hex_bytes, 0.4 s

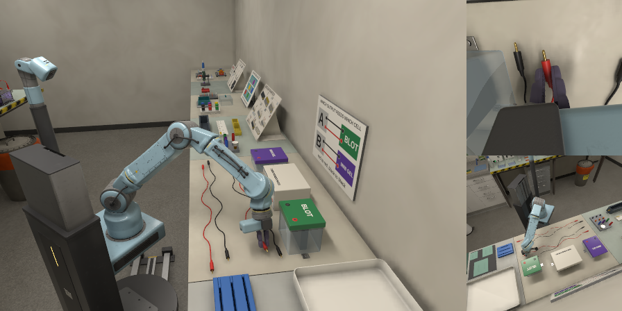R 93 711 785, 10 94 -33, -95 0 -30, 11. Base. Camera 749, -1 44 90, 100 2 0

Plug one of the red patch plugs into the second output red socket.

58D6D665E9AB80936AFFF800800800
